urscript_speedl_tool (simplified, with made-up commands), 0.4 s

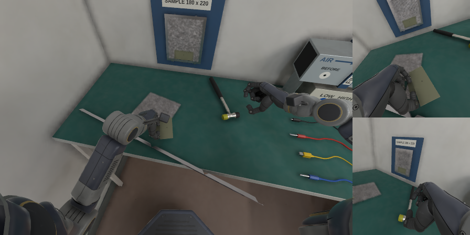R 248 422 388, -54 81 21, -6 -29 95, 17, tips 17 25 106, 17 69 108, 6 43 74, -10 40 67, -22 39 60. L -71 525 336, 29 96 2, 8 -1 -100, 15, tips 17 -26 107, 18 -66 108, 6 -45 62, -10 -43 56, -22 -42 51. Base. Head 1 53. Camera 563, 0 80 60, 100 0 0

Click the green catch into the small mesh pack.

right: speedl(in_tool([0.000, 0.000, 0.000, 0.00, 0.00, 0.00]), a=5)
right: rq_move(211)
right: set_thumb([0.000, 0.000, 0.000])
right: set_index([0.000, 0.000, 0.000])
right: set_middle([0.000, 0.000, 0.000])
right: set_ring([0.000, 0.000, 0.000])
right: set_little([0.000, 0.000, 0.000])
left: speedl(in_tool([-0.065, -0.014, -0.019, 0.21, 0.02, -0.69]), a=5)
left: rq_move(255)
left: set_thumb([0.000, 0.000, 0.000])
left: set_index([0.000, 0.000, 0.000])
left: set_middle([0.000, 0.000, 0.000])
left: set_ring([0.000, 0.000, 0.000])
left: set_little([0.000, 0.000, 0.000])
set_base([0.000, 0.000, 0.000])
set_head([0.00, 0.00])
